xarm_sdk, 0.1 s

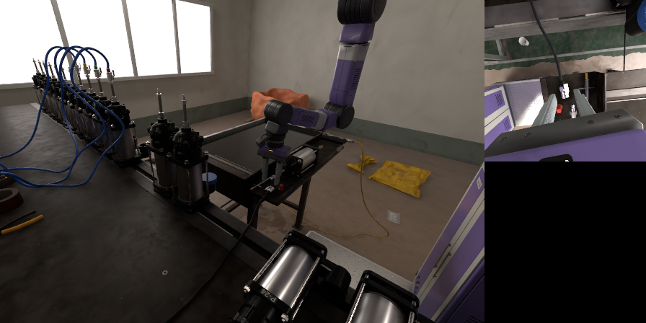R 407 300 80, 0 0 -100, 99 12 0, 41. Camera 32 948 527, 56 -70 -45, -77 -64 4
arm.set_servo_cartesian([406.8, 300.4, 79.8, 179.9, -0.1, 96.9])
arm.set_gripper_position(317)

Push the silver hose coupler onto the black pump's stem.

arm.set_servo_cartesian([406.8, 300.2, 79.8, 179.9, -0.1, 96.9])
